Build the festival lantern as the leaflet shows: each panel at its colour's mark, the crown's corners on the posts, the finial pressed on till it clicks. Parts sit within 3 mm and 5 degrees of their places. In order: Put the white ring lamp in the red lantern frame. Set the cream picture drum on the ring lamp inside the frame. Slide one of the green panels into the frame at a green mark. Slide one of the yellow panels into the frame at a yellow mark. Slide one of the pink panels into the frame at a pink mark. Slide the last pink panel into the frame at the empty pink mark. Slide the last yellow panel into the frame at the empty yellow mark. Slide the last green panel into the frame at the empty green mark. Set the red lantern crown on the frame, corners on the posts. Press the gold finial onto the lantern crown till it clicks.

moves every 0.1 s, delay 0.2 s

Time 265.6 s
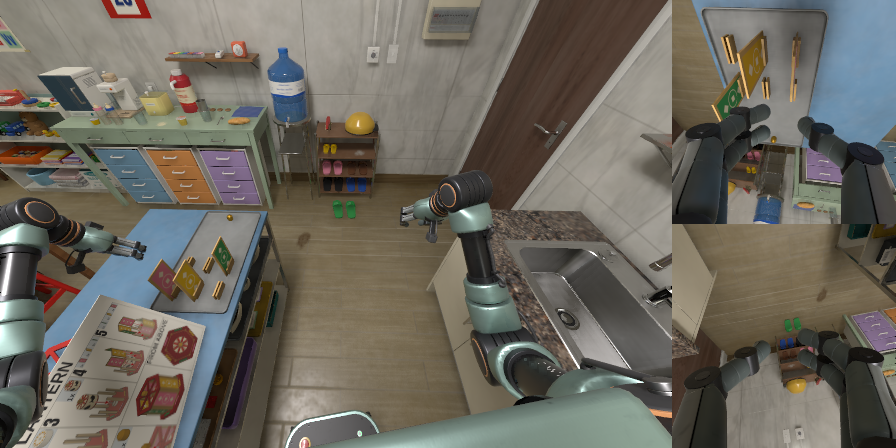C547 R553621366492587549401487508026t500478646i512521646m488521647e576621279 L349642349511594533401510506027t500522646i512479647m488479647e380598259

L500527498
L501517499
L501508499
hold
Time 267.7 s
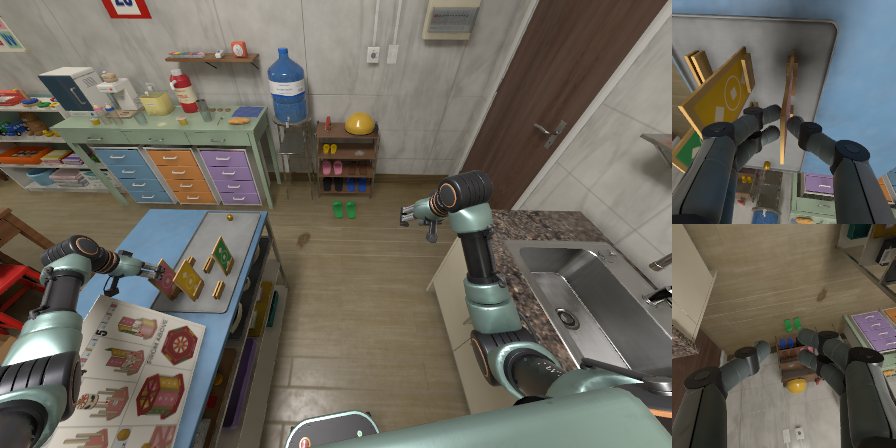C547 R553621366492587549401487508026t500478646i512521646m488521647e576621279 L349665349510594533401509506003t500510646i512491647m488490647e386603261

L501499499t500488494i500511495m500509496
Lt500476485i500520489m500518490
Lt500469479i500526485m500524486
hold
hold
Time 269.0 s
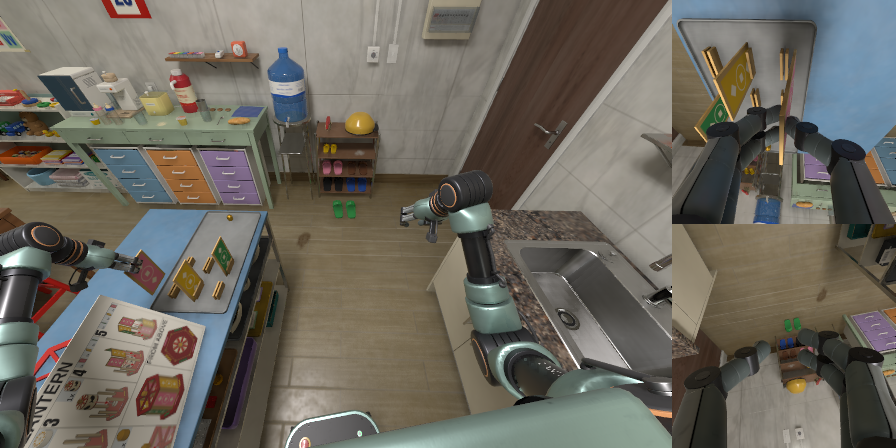C547 R553621366492587549401487508026t500478646i512521646m488521647e576621279 L343643340507592538401503510000t500507645i512493647m488493646e374599247

L470472458502507501500
L469472458501507500500
L469471459499506498500
L471472461498506496500
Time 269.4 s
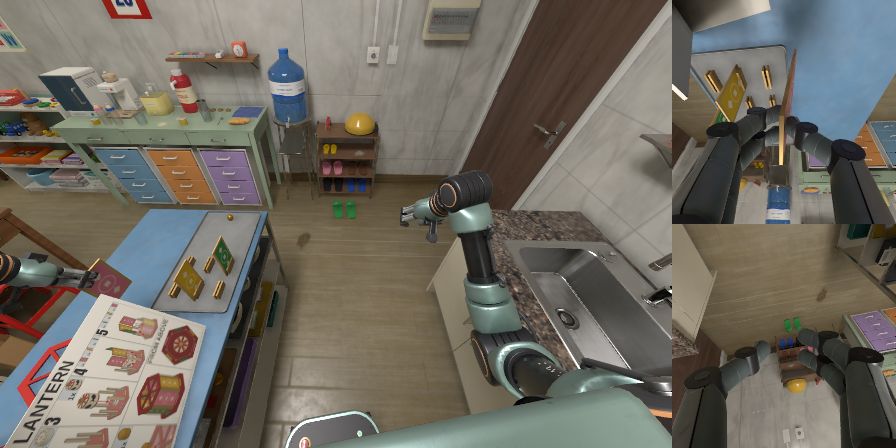C547 R553621367492587549401487508026t500478646i512521646m488521647e576621279 L330632323508591541402500520000t500507645i512493647m488493646e362583229

L473474463499506495500
L476476465499506495500
L483482473499504496500
L489487481499503497500
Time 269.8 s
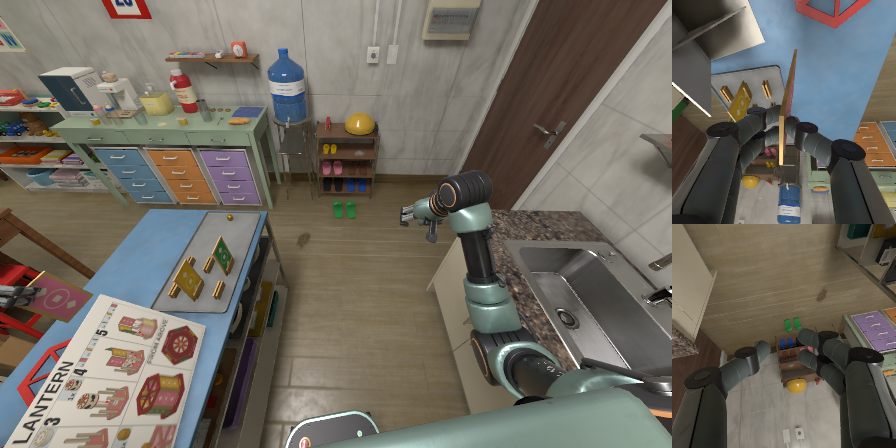C547 R553621367492587549401487508026t500478646i512521646m488521647e576621279 L318621308517591538404507528000t500507645i512493647m488493646e358569224

L496494490
L500497496
hold
hold
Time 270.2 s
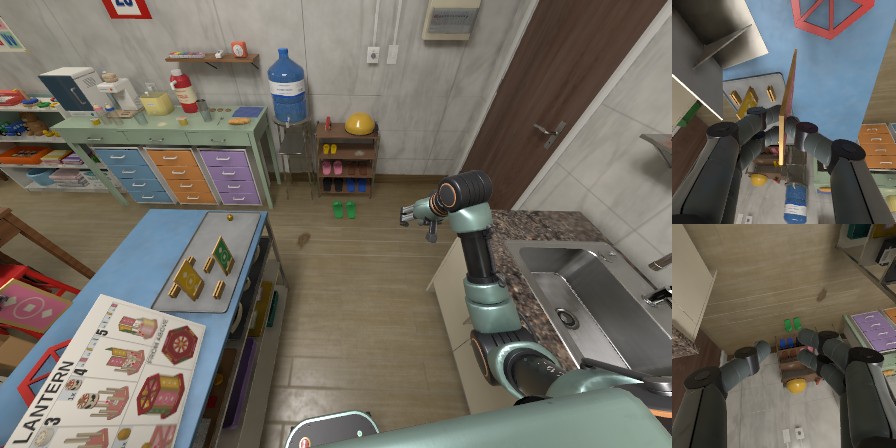C547 R553621367492587549401487508026t500478646i512521646m488521647e576621279 L314618303521591537405509531000t500507645i512493647m488493646e358568225

hold
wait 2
L503499498
hold
hold
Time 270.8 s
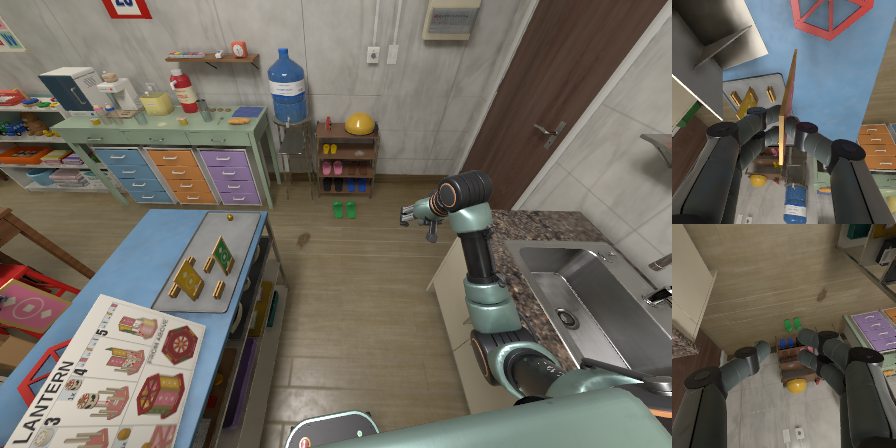C547 R553621367492587549401487508026t500478646i512521646m488521647e576621279 L314618303521591536405510531000t500507645i512493647m488493646e358568224

hold
B499502504
B496506516
B491512533
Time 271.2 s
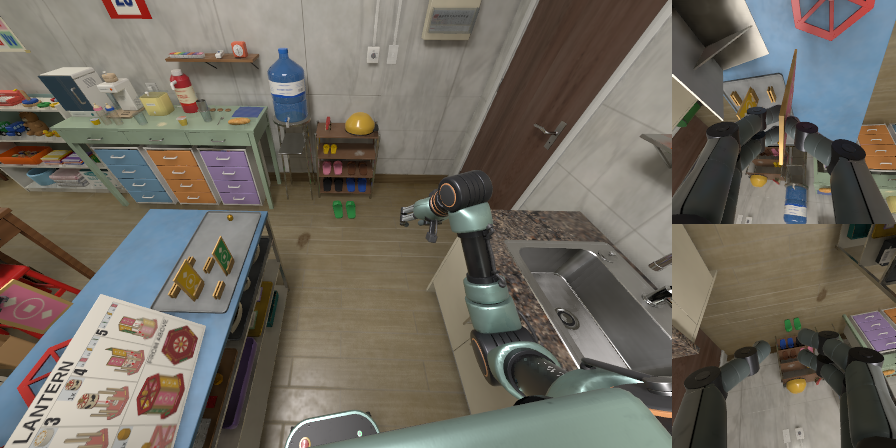C547 R553621366492587549401487508026t500478646i512521646m488521647e576621279 L314618303521591536405509531000t500507645i512493647m488493646e358567225

B486518549
B483523560
B481526567
B481526568
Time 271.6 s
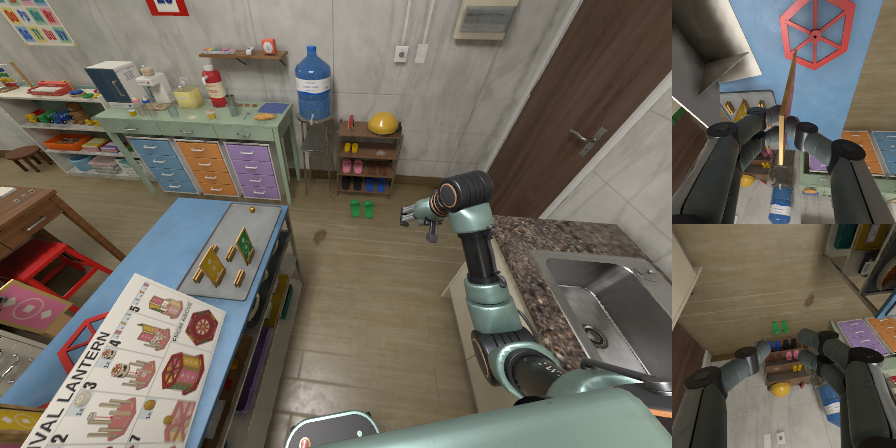C547 R553621366492587549401486508026t500478646i512521646m488521647e576621278 L314617302521591536405509531000t500507645i512493647m488493646e357567223

B482523564
L505497500 B485519555
B489515541
B494509523
